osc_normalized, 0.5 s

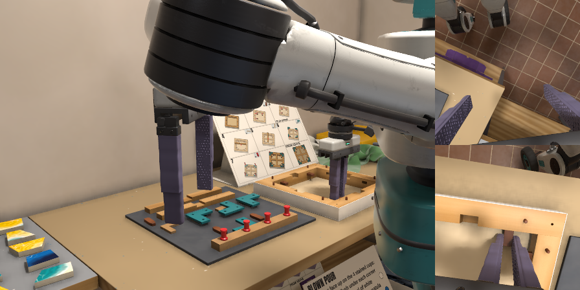R 197 -489 35, 1 0 -100, 56 83 1, 16. L 405 151 241, 0 0 -100, 0 100 0, 128. Base. Camera 206 727 458, 26 -94 -23, -97 -26 -2

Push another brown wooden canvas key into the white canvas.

[-0.045, 0.034, -0.001, 0.000, 0.000, 0.000, 0.80, 0.000, 0.000, 0.000, 0.000, 0.000, 0.000, -1.00, 0.000, 0.000, 0.000]
